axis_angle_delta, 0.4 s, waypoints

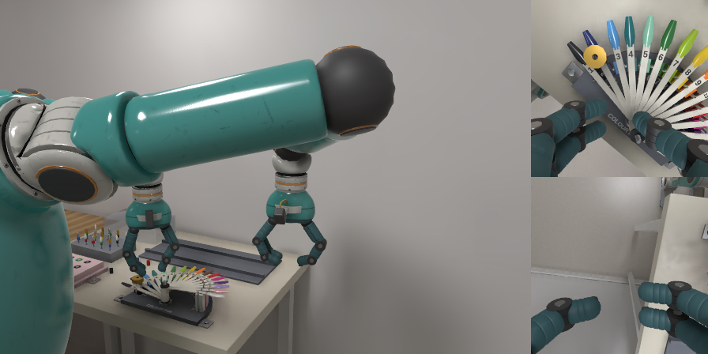R 325 -438 127, -2 -1 -100, -1 100 -1, 30, tips 0 -24 130, 12 23 131, -12 23 130. L 324 -145 83, 1 0 -100, 54 -84 0, 23, tips 0 21 146, 12 -20 146, -12 -20 146. Base. Camera -401 -586 474, 94 25 -23, 26 -96 1

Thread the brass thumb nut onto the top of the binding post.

right position: 0.0 0.0 0.0; gripper: 3.0; thumb: 0.0 0.0 0.0; index: 0.0 0.0 0.0; middle: 0.0 0.1 0.0
left position: 2.7 4.9 -1.7; rotation: 0.03 0.01 -1.00 11.7; gripper: 2.7; thumb: 0.0 0.1 0.0; index: 0.0 -0.2 0.0; middle: 0.0 -0.2 0.0
